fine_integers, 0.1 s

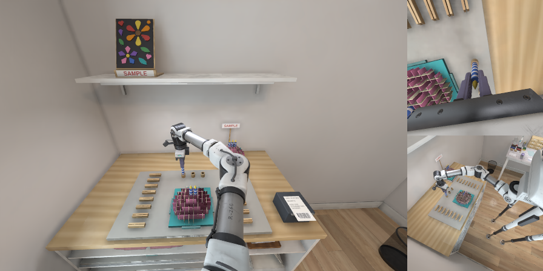R 876 98 118, 0 0 -100, 100 0 0, 15. Base. Camera 261 -3 654, 87 -3 -49, -4 -100 0
87645,9799,11815,22190,22161,-17,1506,0,0,0

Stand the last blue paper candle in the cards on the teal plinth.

87644,9799,12115,22182,22165,-10,1233,13,15,1
